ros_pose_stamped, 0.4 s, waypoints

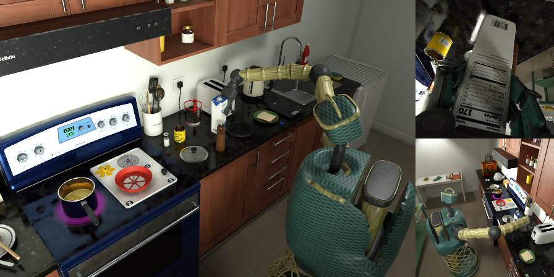R 808 -343 188, 2 73 -68, -100 3 1, 66. Base. Camera -125 1207 1224, 45 -69 -57, -83 -56 2
pose: {position: {x: 0.8081, y: -0.3431, z: 0.1878}, orientation: {x: -0.638, y: 0.659, z: 0.280, w: 0.284}}
gripper: {position: 0.0664}
base: {forward: 0.0000, left: 0.0000, turn_left: 0.000}

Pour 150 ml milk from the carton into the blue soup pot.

pose: {position: {x: 0.8663, y: -0.2953, z: 0.1674}, orientation: {x: -0.637, y: 0.660, z: 0.277, w: 0.287}}
gripper: {position: 0.0646}
base: {forward: 0.0001, left: 0.0000, turn_left: 0.001}
